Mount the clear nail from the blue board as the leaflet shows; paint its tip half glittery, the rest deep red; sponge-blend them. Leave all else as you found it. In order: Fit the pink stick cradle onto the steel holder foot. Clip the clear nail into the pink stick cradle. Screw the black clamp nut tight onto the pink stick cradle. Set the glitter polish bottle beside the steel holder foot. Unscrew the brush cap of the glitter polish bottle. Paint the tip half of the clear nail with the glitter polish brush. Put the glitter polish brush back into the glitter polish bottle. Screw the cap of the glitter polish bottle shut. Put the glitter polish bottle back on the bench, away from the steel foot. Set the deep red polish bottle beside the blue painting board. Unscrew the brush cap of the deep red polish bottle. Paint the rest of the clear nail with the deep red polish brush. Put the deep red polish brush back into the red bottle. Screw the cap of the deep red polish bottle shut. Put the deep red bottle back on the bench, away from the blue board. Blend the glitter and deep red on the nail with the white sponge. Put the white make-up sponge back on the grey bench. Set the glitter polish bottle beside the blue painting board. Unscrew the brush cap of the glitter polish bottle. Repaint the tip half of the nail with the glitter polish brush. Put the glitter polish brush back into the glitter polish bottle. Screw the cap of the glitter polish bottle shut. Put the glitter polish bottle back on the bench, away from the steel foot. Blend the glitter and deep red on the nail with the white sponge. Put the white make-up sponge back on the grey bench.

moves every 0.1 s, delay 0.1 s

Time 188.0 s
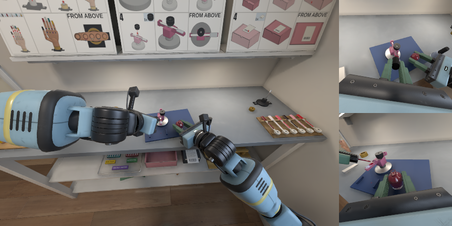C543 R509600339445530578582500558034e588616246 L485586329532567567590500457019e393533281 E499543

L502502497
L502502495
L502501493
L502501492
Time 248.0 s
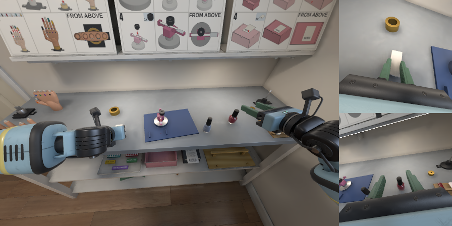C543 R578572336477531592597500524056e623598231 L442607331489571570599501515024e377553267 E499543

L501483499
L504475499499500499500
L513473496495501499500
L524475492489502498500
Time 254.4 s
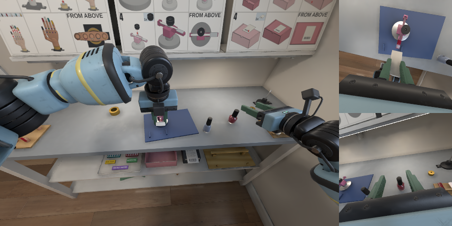C543 R578572336477531592597500524056e623598231 L492583322500600509600500508024e420538292 E499543

hold
hold
hold
hold
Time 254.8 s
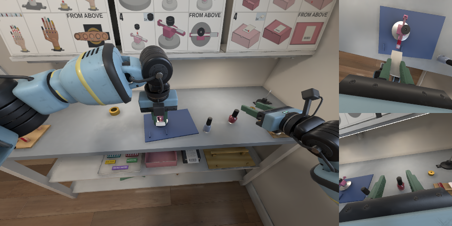C543 R578572336477531592597500524056e623598231 L492583322500600509600500508024e420538292 E499543

hold
hold
hold
hold
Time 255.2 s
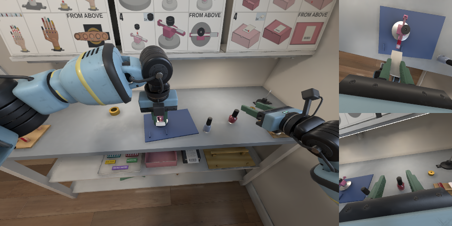C543 R578572336477531592597500524056e623598231 L492583322500600509600500508024e420538292 E499543

hold
hold
hold
L500503505
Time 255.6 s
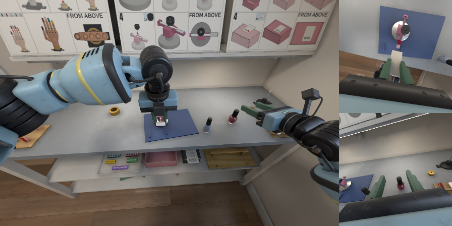C543 R578572336477531592597500524056e623598231 L492583322500600509600500508024e420538292 E499543

L499505510
L499506511
L500506511
L500507507
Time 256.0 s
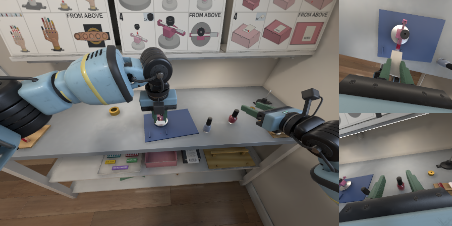C543 R578572336477531592597500524056e623598230 L491585326500600509600500508024e420539292 E499543

L500508502
L500505500
hold
L500496500
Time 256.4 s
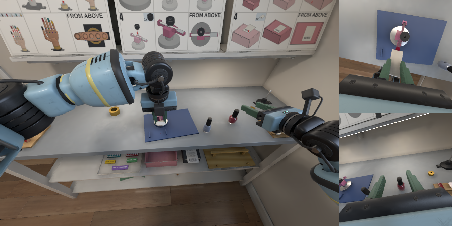C543 R578572336477531592597500524056e623598231 L491587327500600509600500508024e421540292 E499543

L500494500
L500498500
L500504500
L500505500
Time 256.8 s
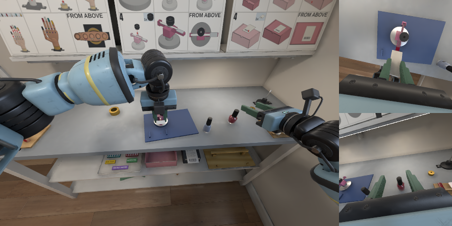C543 R578572336477531592597500524056e623598231 L491586327500600509600500508024e421539292 E499543

hold
L500497500
L500494500
L500498500
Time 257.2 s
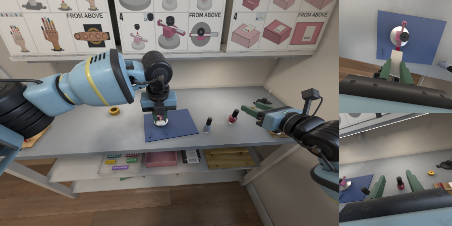C543 R578572336477531592597500524056e623598231 L491586327500600509600500508024e421540292 E499543

L500505499
hold
hold
L500496500
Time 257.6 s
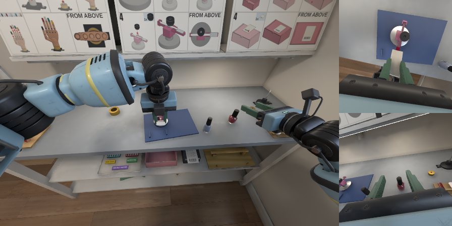C543 R578572336477531592597500524056e623598230 L491587327500600509600500508024e421540292 E499543

L500494500
L500498500
L500505501
hold
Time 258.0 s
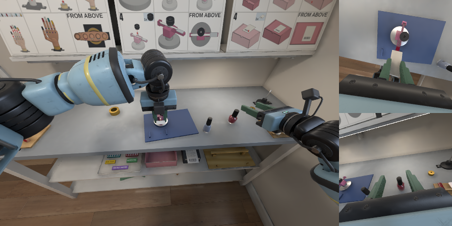C543 R578572336477531592597500524056e623598231 L491586327500600509600500508024e421539292 E499543

hold
L500496500
L500494500
L500498500
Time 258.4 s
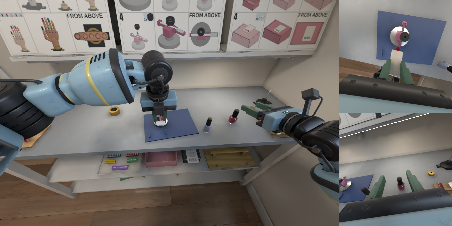C543 R578572336477531592597500524056e623598231 L491586327500600509600500508024e421540292 E499543

L500505500
hold
hold
L500496500
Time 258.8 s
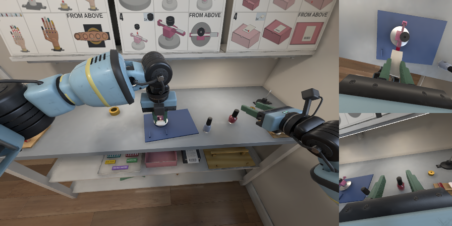C543 R578572336477531592597500524056e623598230 L491587327500600509600500508024e421540292 E499543

L500494500
L501498500
L501505499
L500506499
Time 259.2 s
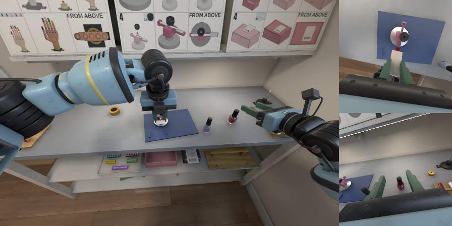C543 R578572336477531592597500524056e623598231 L491586327500600509600500508024e421540292 E499543

hold
L500496500
L500492499
L500491495
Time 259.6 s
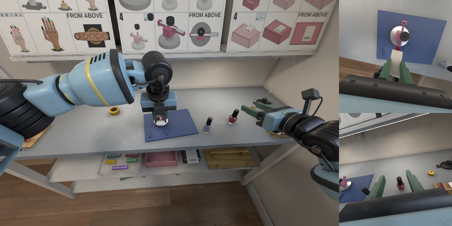C543 R578572336477531592597500524056e623598231 L491586327500600509600500508024e421540292 E499543

L501493491
L501494490
L501494490
L500496494
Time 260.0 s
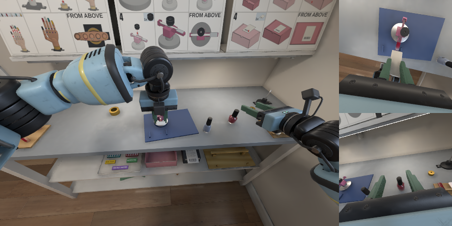C543 R578572336477531592597500524056e623598231 L492583323500600509600500508024e420538292 E499543

hold
hold
hold
L500500499
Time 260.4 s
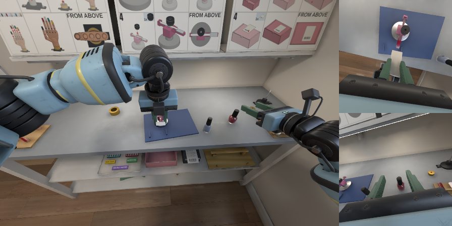C543 R578572336477531592597500524056e623598231 L492582322500600509600500508024e420538292 E499543

hold
L500500500
hold
hold
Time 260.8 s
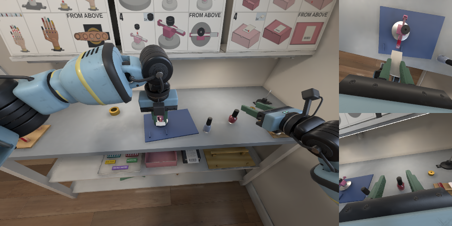C543 R578572336477531592597500524056e623598231 L492582322500600509600500508024e420538292 E499543

hold
hold
hold
hold
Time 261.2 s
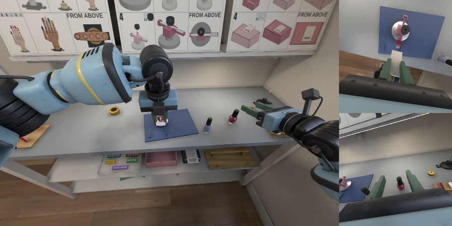C543 R578572336477531592597500524056e623598231 L492582322500600509600500508024e420538292 E499543

hold
hold
hold
hold
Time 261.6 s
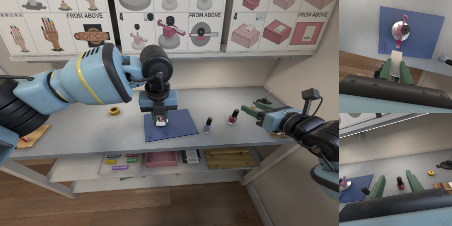C543 R578572336477531592597500524056e623598231 L492582322500600509600500508024e420538292 E499543

hold
hold
hold
hold
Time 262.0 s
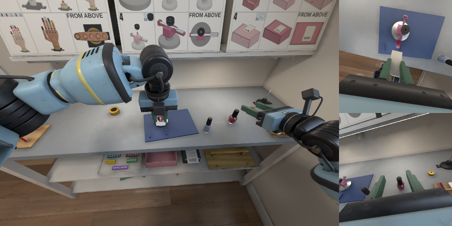C543 R578572336477531592597500524056e623598231 L492582322500600509600500508024e420538292 E499543

hold
hold
hold
hold
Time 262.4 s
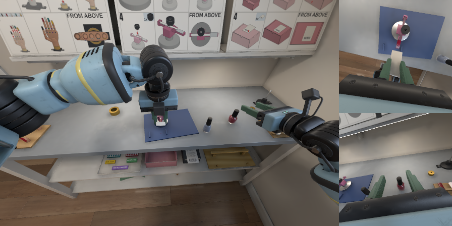C543 R578572336477531592597500524056e623598231 L492582322500600509600500508024e420538292 E499543

hold
hold
hold
hold
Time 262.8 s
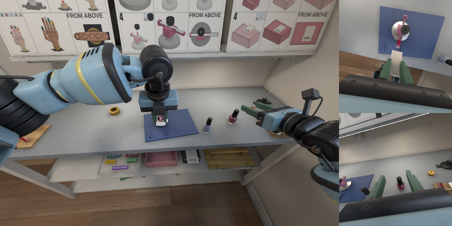C543 R578572336477531592597500524056e623598231 L492582322500600509600500508024e420538292 E499543

hold
hold
hold
hold
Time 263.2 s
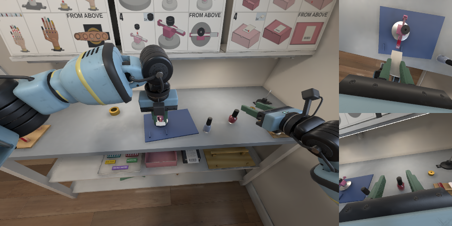C543 R578572336477531592597500524056e623598231 L492582322500600509600500508024e420538292 E499543

hold
hold
hold
hold
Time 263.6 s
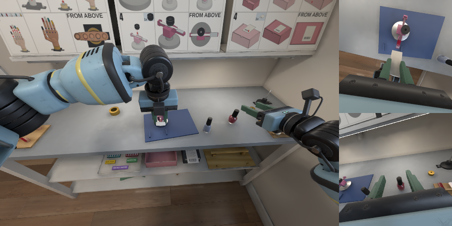C543 R578572336477531592597500524056e623598231 L492582322500600509600500508024e420538292 E499543

hold
hold
hold
hold
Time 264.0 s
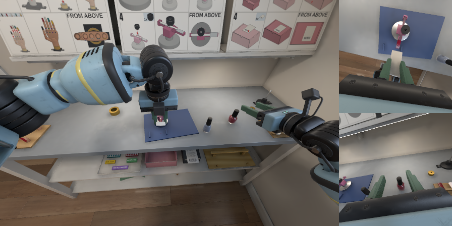C543 R578572336477531592597500524056e623598231 L492582322500600509600500508024e420538292 E499543

hold
hold
hold
hold
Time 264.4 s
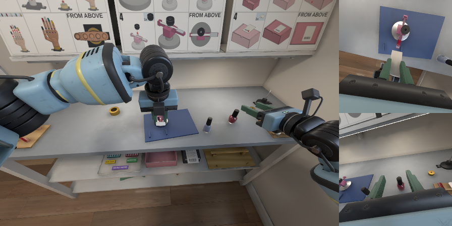C543 R578572336477531592597500524056e623598231 L492582322500600509600500508024e420538292 E499543

hold
hold
hold
hold
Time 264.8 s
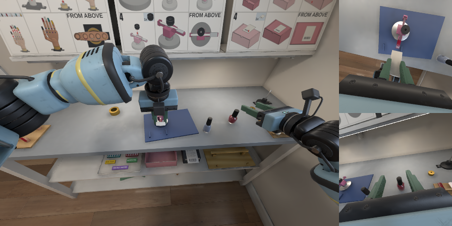C543 R578572336477531592597500524056e623598231 L492582322500600509600500508024e420538292 E499543

hold
hold
hold
hold
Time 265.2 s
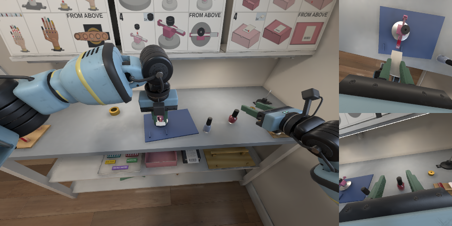C543 R578572336477531592597500524056e623598231 L492582322500600509600500508024e420538292 E499543

L494500499502500501500
L486500498504500501500
L473500497507499501500
L463501497511499501500
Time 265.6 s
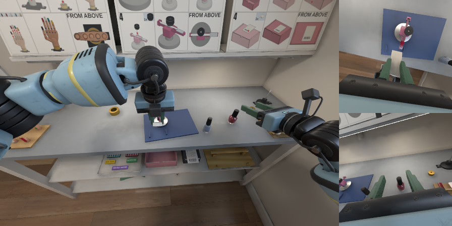C543 R578572336477531592597500524056e623598230 L489582322499599512600500508024e417538291 E499543

L458504500514499501500
L457508504516498502500
L457512508517497502500e461504480
L458515512518498502500
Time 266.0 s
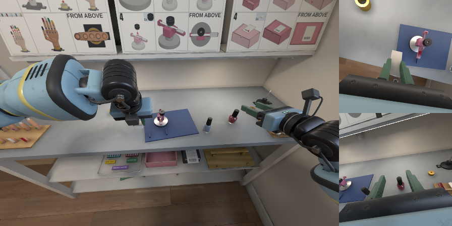C543 R578572336477531592597500524056e623598231 L470585322496594534599500510024e400539285 E499543

L458515514519498503500
L458516514519498503500
L460516514519498503500
L463516512518498503500e474513476
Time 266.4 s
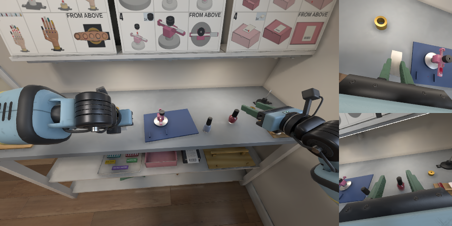C543 R578572336477531592597500524056e623598231 L454591327493583555599500513024e384543275 E499543

L474515508513498502500
L484515505507499501500
L493516503
L498516501
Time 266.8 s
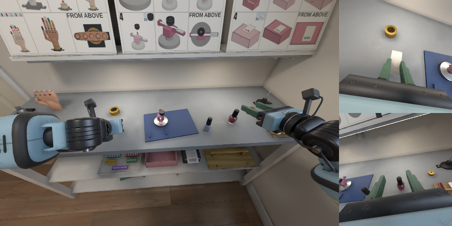C543 R578572336477531592597500524056e623598231 L442598331489571570599500515024e376549267 E499543

L500516500
L500514500
L500511500
L500507500
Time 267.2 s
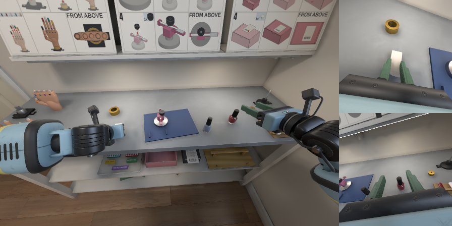C543 R578572336477531592597500524056e623598231 L442605331489571570599500515024e376552267 E499543

hold
hold
hold
hold
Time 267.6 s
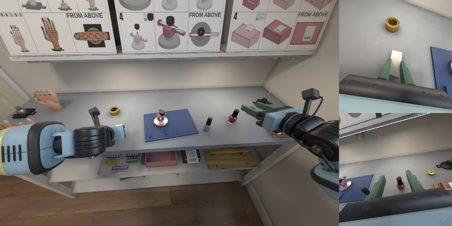C543 R578572336477531592597500524056e623598231 L442606331489571570599500515024e376553267 E499543

hold
hold
hold
hold
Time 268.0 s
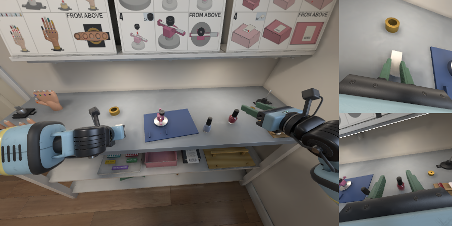C543 R578572336477531592597500524056e623598231 L442606331489571570599500515024e376553267 E499543

hold
hold
hold
hold
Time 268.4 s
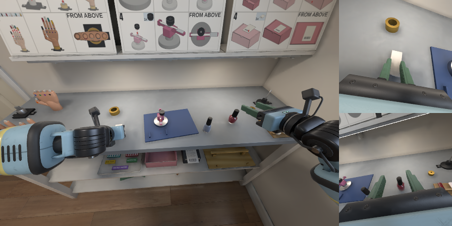C543 R578572336477531592597500524056e623598231 L442606331489571570599500515024e376553267 E499543

hold
hold
hold
hold
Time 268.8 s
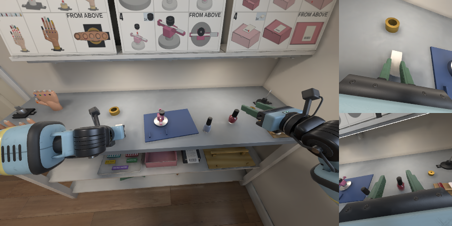C543 R578572336477531592597500524056e623598231 L442606331489571570599500515024e376553267 E499543

hold
hold
hold
hold
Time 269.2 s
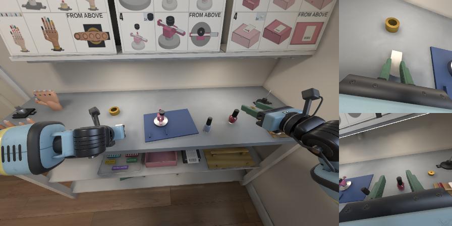C543 R578572336477531592597500524056e623598231 L442606331489571570599500515024e376553267 E499543

hold
hold
hold
hold
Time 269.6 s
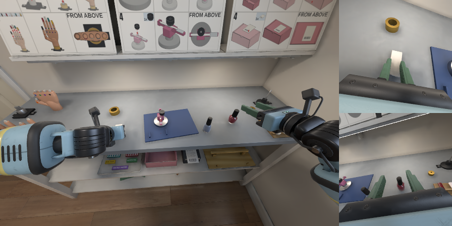C543 R578572336477531592597500524056e623598231 L442606331489571570599500515024e376553267 E499543

hold
hold
hold
hold
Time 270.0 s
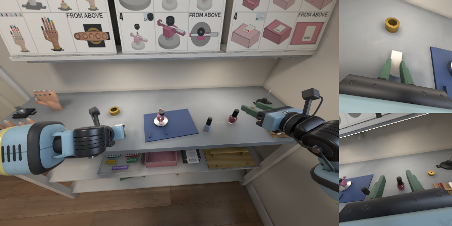C543 R578572336477531592597500524056e623598231 L442606331489571570599500515024e376553267 E499543

hold
hold
hold
hold
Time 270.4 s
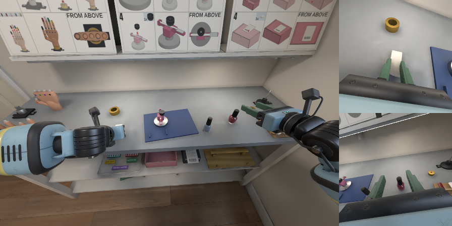C543 R578572336477531592597500524056e623598231 L442606331489571570599500515024e376553267 E499543

R495504498500498500500 L500500500500500500518
R489509496500495500500
R478517493500489500500
R470524491500484500500
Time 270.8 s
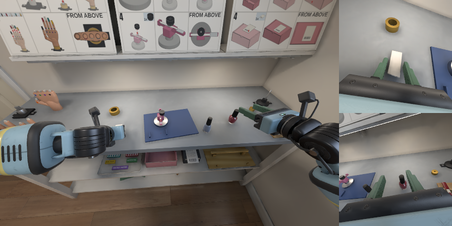C543 R576574335474531592596500527056e623599229 L442606331489571570599500515042e376553267 E499543

R464530488500481500500
R461532486500479500500 L500499500
R462530486500480500500 L500496500
R467527488500482500500 L500490500
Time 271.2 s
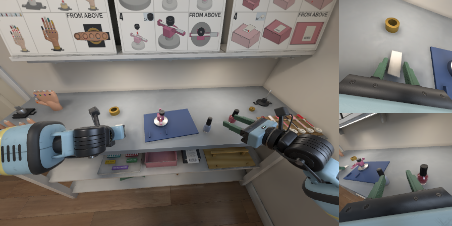C543 R559588330448531580584500555056e625598225 L442606331489571570599500515042e376553267 E499543

R476520491499486500500 L501479497e498486500
R485513494499491500500 L502468494500501500496
R493506497 L506463492498506500500
L511465492496514500500
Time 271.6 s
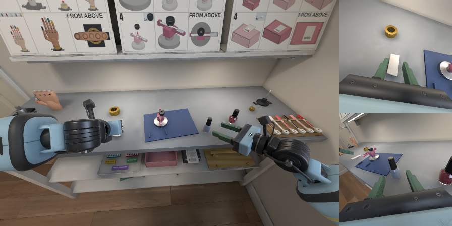C543 R549595327435531569573500569056e627595226 L443596329491571570599500513038e375548267 E499543

L520476497494528501500
L528489500492540502500e492483489
L528495501491543503500e495482493
L526495501492540503500e502487501
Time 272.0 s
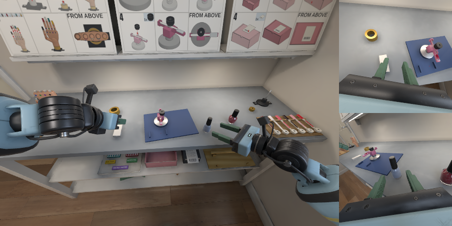C543 R549595327435531569573500569056e627595226 L452587328519577561595501469038e372541263 E499543

L525496500493538504500e506491507
L523497499494538505500
L522496499494538506500
L523496498495540507500
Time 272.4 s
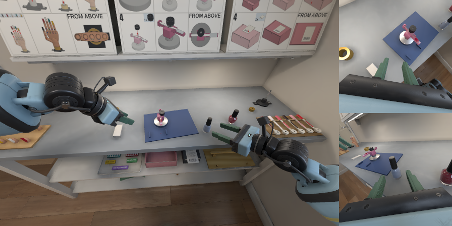C543 R549596327435531569573500569056e627595226 L462585328541584535564501423038e374537265 E499543

L524495498496543508500
L523496498497546509500
L523495498498548510500
L523494499500549510500
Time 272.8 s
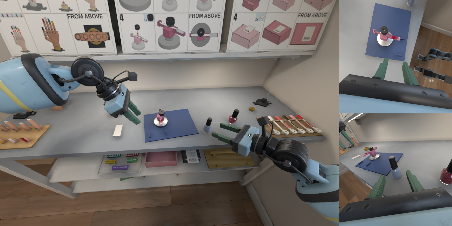C543 R549596327435531569573500569056e627595226 L471583328543590502504500400038e386537276 E499543

L523494501502549510500
L522494502504549509500e552489523
L521494503506549508500e550483517
L521494504508549507500
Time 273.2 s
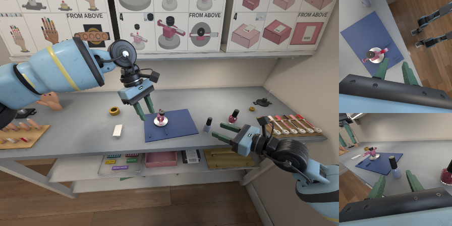C543 R549596327435531569573500569056e627595226 L481580328522596481437500423038e407534288 E499543

L521493506509549505500
L522494507509548504500
L523493507510548502500
L523493507510548500500
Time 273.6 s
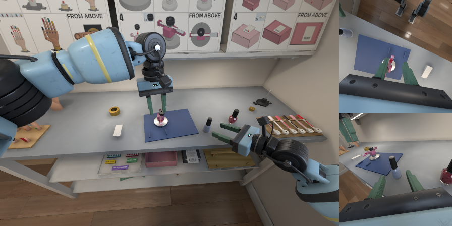C543 R549596327435531569573500569056e627595226 L489578331504599484403500475038e426530292 E499543

L523494508510546499500
L520495507508538498500
L514496504505527498500
L507498502503515499500
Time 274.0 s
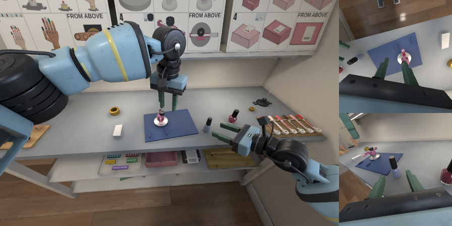C543 R549596327435531569573500569056e627595226 L500575334499600498410500544038e436528293 E499543

hold
hold
L500500500500500500500
hold
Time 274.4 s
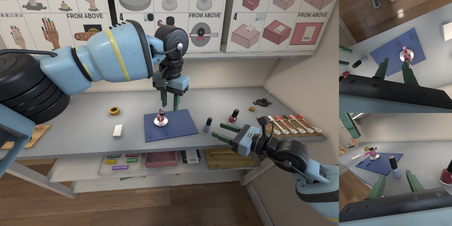C543 R549596327435531569573500569056e627595226 L501574334500600500415500552038e436528293 E499543

hold
hold
hold
hold
